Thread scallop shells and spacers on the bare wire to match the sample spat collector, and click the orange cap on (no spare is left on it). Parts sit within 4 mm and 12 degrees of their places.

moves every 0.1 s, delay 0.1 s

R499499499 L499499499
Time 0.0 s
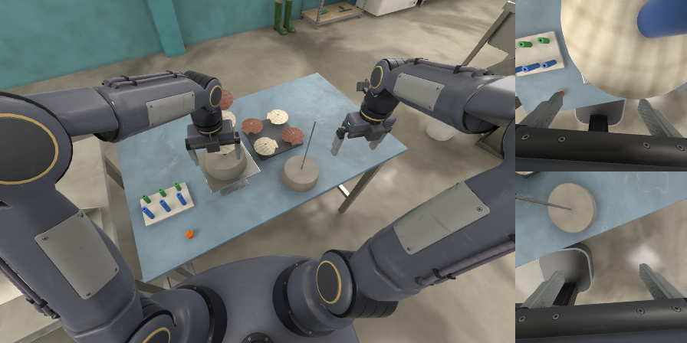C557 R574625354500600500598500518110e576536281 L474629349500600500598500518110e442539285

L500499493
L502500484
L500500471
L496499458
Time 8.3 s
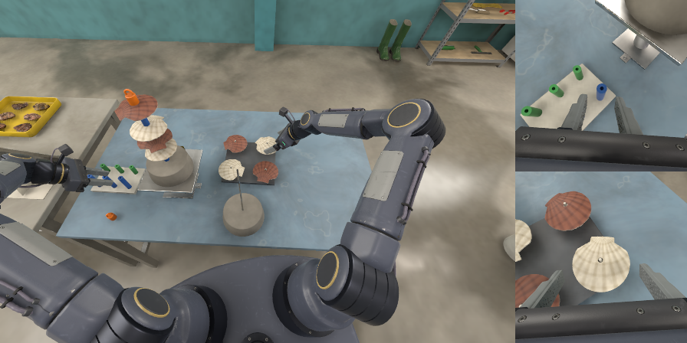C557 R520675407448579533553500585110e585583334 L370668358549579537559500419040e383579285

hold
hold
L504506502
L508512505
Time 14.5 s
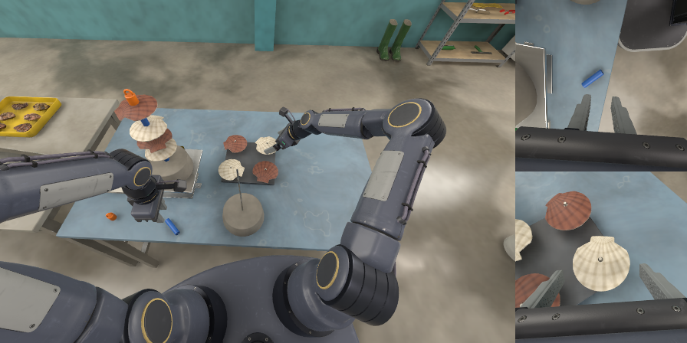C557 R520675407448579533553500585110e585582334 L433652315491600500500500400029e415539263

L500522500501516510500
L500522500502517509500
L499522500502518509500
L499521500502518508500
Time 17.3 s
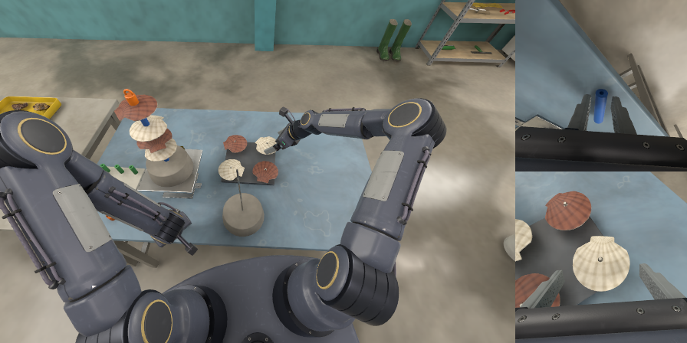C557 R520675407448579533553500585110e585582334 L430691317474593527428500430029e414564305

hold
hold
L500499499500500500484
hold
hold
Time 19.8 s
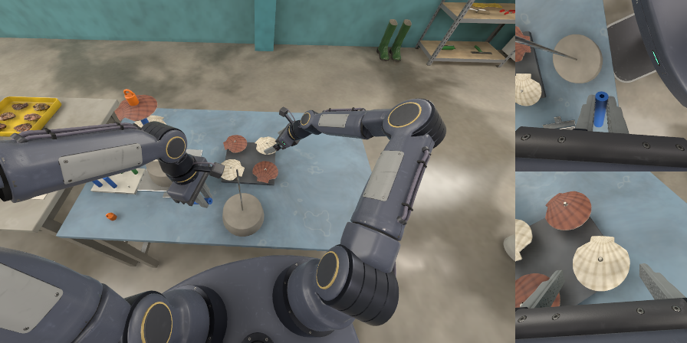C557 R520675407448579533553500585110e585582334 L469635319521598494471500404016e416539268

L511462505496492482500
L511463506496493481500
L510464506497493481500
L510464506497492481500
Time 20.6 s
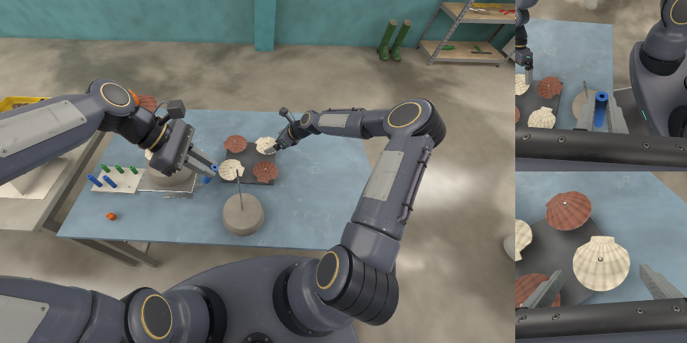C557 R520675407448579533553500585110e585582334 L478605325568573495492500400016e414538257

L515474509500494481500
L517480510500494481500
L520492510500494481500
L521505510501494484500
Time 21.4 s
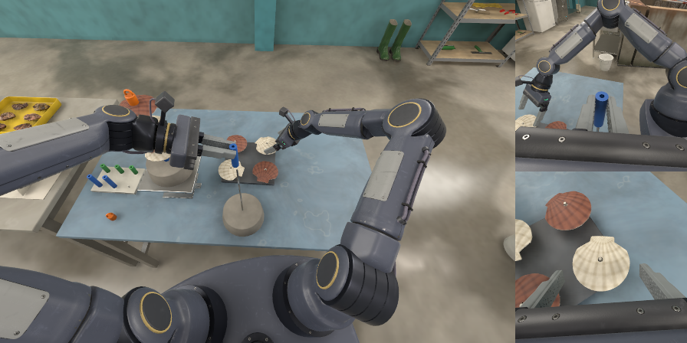C557 R520675407448579533553500585110e585582334 L491599332592538507508500400016e409542263

hold
hold
R495505502 L499504498
R491512504 L499510497501500500500
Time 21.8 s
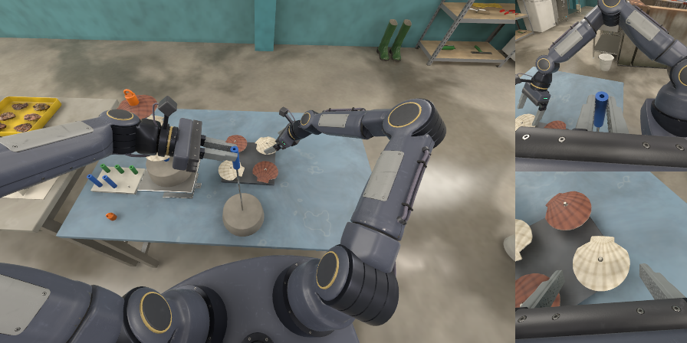C557 R520675407448579533553500585110e585582334 L491600332592538507508499400016e408542264

R487518506 L499515498
R487519507 L500518499
R487517507 L500526499
R491512505500500500487 L500535499
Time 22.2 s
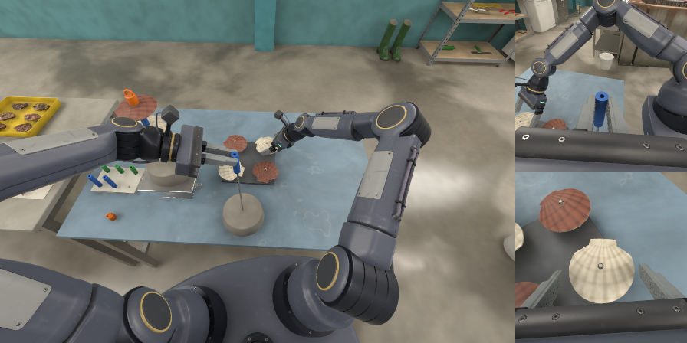C557 R516682409447579532553500585110e581588338 L491605332592537507508500400016e407544267

R495506502 L500543499
L500546499
L500547498
L499546499
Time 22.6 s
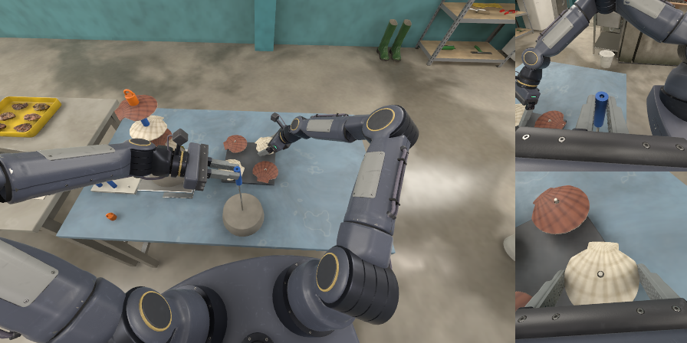C557 R513685411447579532552500585101e579591340 L491622332593537507508500400016e401552277

L499546499
R500499500500500500494 L500546499
L500546499
R500498499 L500547499
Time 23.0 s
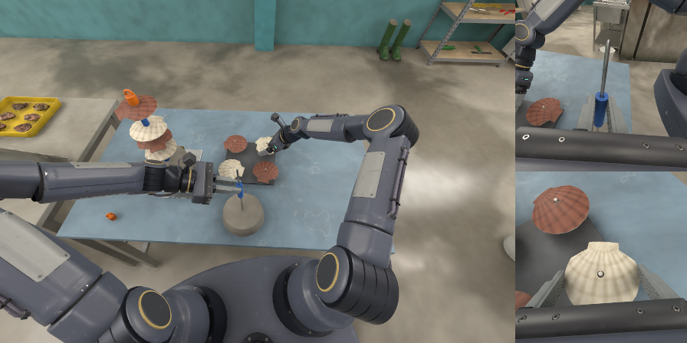C557 R513685411447579532553500585101e579591340 L491641332593537507508500400016e394566289

R500490499 L500546499
R499480498 L500541499
R496470492500498500500 L499532499
R493464485500495500500 L499521499500500500524
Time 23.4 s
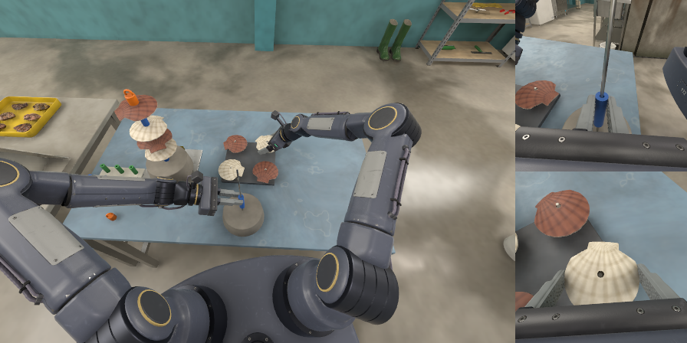C557 R513681411448579532553500585101e579588339 L491660332593537507508500400016e389583298

R490462479500493500500 L500510499
R488463476500492500500
R488464474500491500500 L500499499
R489464474500490500500 L500499499
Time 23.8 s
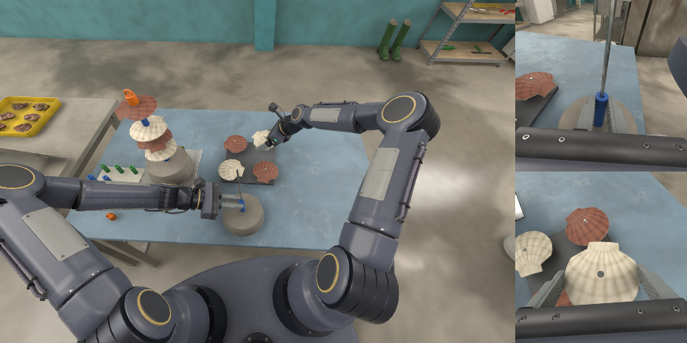C557 R510667403445579528545500589101e580577334 L491666332593537507508500400021e389589300

R489464474500490500500
R489464473500490500500 L499499499
R490465473500490500500 L491496498
R491464473500490501500 L482492497
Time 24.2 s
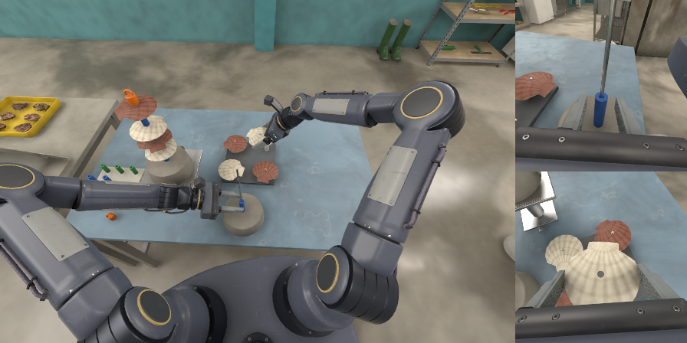C557 R505652393442579520533500595101e582568327 L491666332593537507508500400040e389589300

R491465473500489501500 L470488493500499501500
R491465471499489500500 L460485489500498501500e493470471
R491465470500489500500 L453486483500495503500
R491465469500489500500 L451489479499493504500
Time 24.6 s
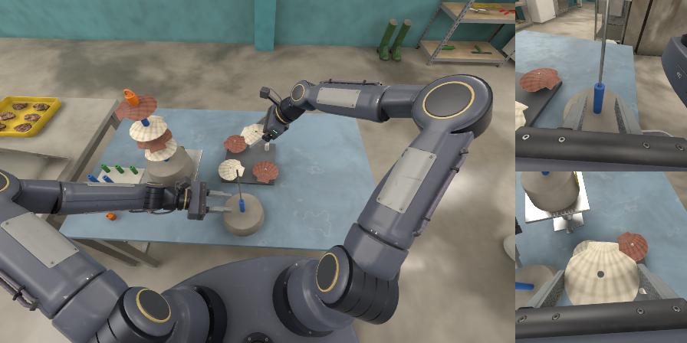C557 R501639382439579511518500598101e583560320 L480662329592538509509500400040e386581291

R492467469500488500500 L449492480499492505500
R492469469500488500500 L447493486499491506500
R492470468500488500500 L446494493498491507500
R492471466499487500500 L445496500498491507500
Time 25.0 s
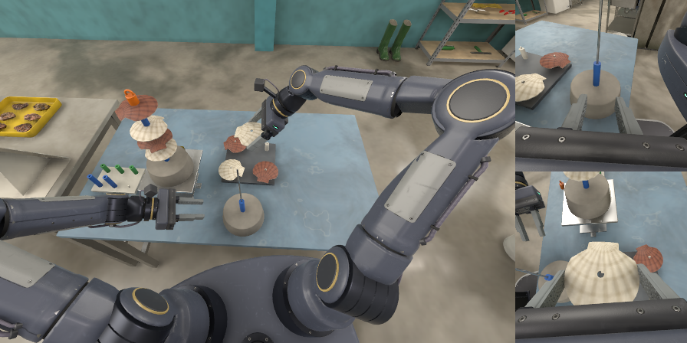C557 R497625370439579501502499600101e584554313 L458658323588544519521500402040e384567274

R492473464499487500500 L444497507498491507500
R492475461500487501500 L443498511498491508500
R492478459500486501500 L444499516497492508500
R493481459500486500500 L447500519497493507500
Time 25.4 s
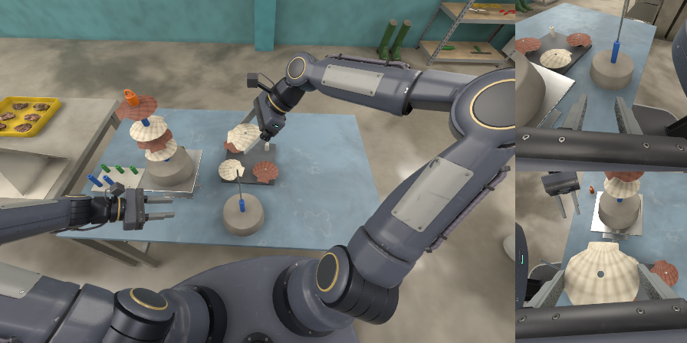C557 R494614355439579490484500599101e583549307 L435657325579554528533500406040e387560265

R492485457500486500500 L447501524497492507500
R493489458500487500500 L449502526497492507500
R494494464499489500500 L450503529497493507500
R496498474499493500500 L452504530497493507500e498511519
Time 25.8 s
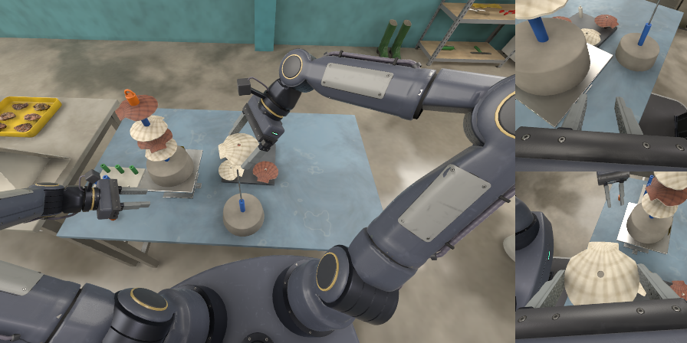C557 R491608338442579479465499594101e583546301 L413657334570563534543500410040e387560267

R498500486500496500500 L455505532497493507500
L456506534497493506500
L456508535497493506500
L457511536497492506500
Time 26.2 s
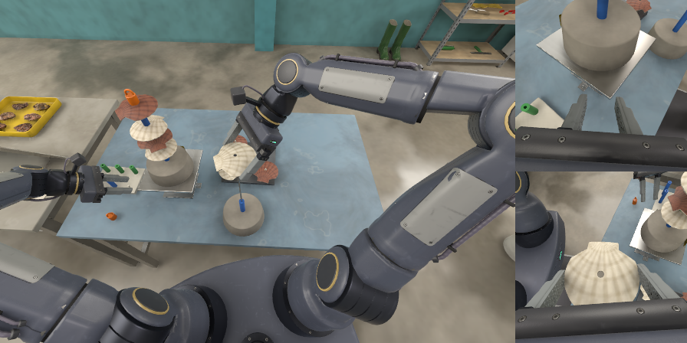C557 R489607331444579475458500591101e583545299 L394659348561570537551500414040e386566275

L460513538497492505500
L464516538497493505500
L470520538497494504500
L478523536498494503500
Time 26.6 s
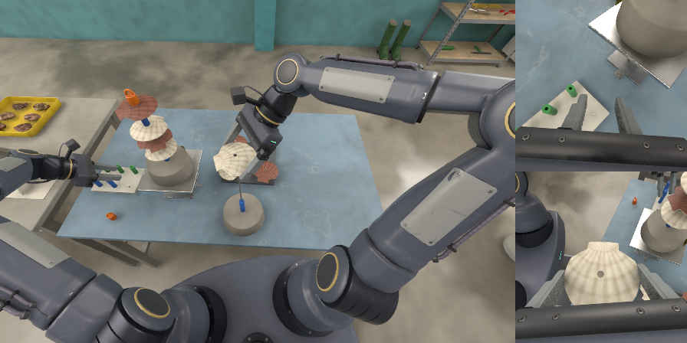C557 R489607332444579475458500591101e583545299 L377665363552576539560500420040e384578286

L490523528499496502500
L499518517
L503509507500499501500
hold
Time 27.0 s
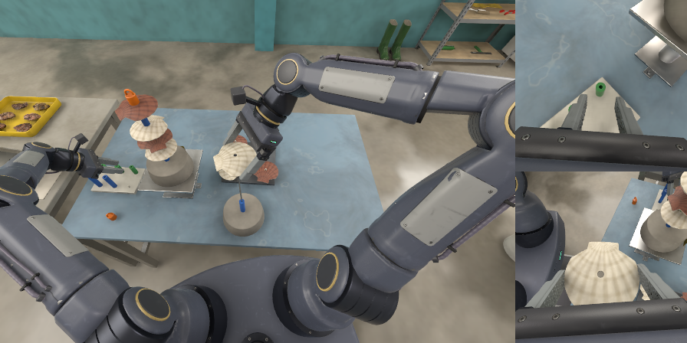C557 R489607331444579475458500591101e583545299 L371674375548579539564499423040e384592295

hold
hold
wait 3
L502499499
hold
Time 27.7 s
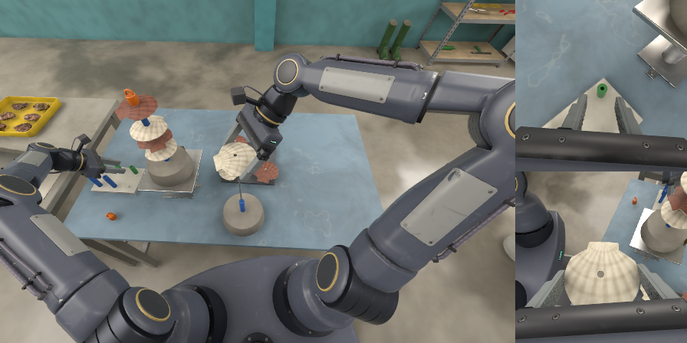C557 R489607331444579475458500591101e583545299 L371675376547579539565500424040e384592296

hold
hold
R501508498 L504505502
R501518498 L508511505501500500500
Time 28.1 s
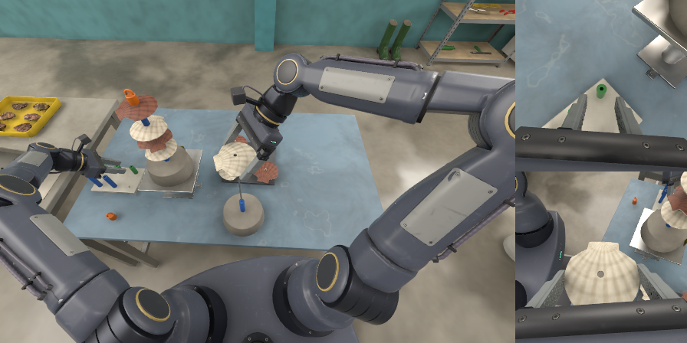C557 R489607331444579475458500591101e583545299 L372675376547579539565500424040e385592296

R501527499 L512517509
R501529500 L512518509
R501525499 L510516508
R501519499 L508512505500500500473
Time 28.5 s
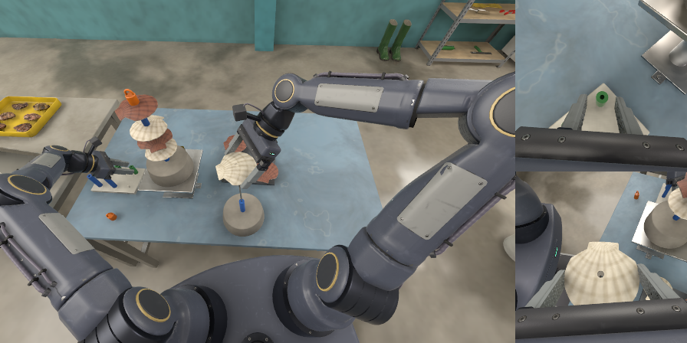C557 R489618331444579475458500591101e583547303 L376682379547579540564500424040e385596298

R501517498 L505506503
R501520498
R501529499
R501538500
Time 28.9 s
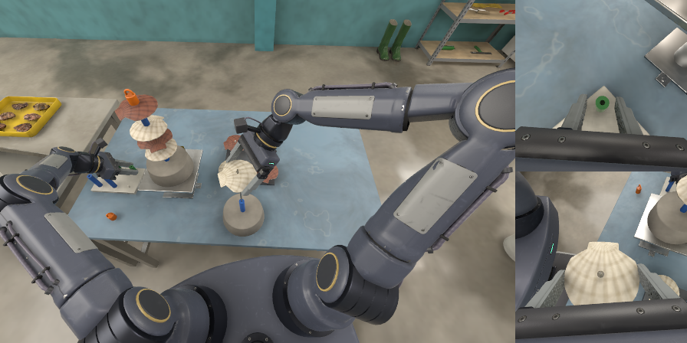C557 R489627331444579475458500591101e584550307 L377685381547578540564500424034e386598300

R501544499
R501546499
R501546499
R501545499500500500500 L501497499500500500493
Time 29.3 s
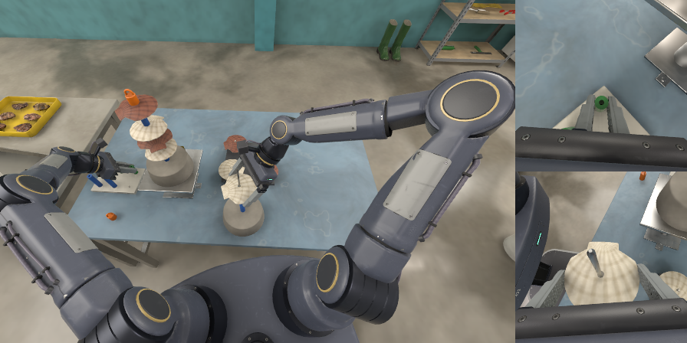C557 R489645331444579474458500591101e583557317 L377685381547579540564500424017e386598300

R501544499 L501489499500500500504
R501541499 L502479498
R501532499 L504465494
R501521499500501500510 L507456487
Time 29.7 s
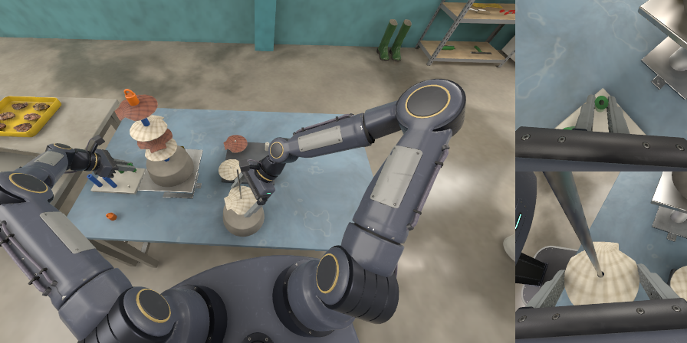C557 R489663331444579474458500591101e581567327 L378679380547579540565500424017e386595299

R501510499 L512453478500502500500
L518454470500503500500
L522457466500503500500e512451473
L525458464500503500500
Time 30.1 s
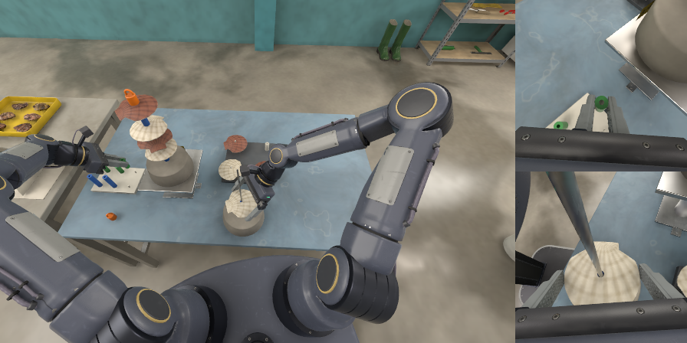C557 R489667331444579474459500591110e580571330 L383661371548579539563501422017e388577291

L527461465500504500500
R502498500 L530462465500505499500
R506492502 L531464466499505499500
R512484505 L534464467499505500500
